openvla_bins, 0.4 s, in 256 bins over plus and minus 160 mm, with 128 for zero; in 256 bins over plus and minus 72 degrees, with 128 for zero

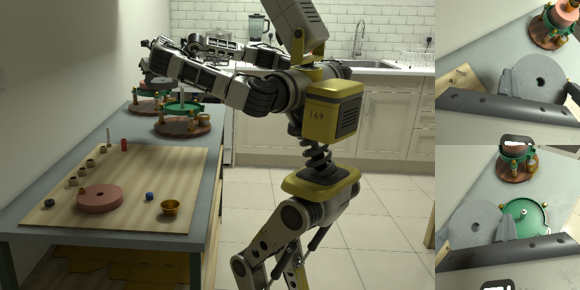R -176 -297 1594, -42 49 76, 79 -22 58, 0. L -288 -264 1508, -44 51 74, 77 -21 60, 0. Base. Camera 575, 2 -93 -37

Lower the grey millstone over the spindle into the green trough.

129 118 141 128 133 131 1 126 117 147 127 134 130 1 128 128 128
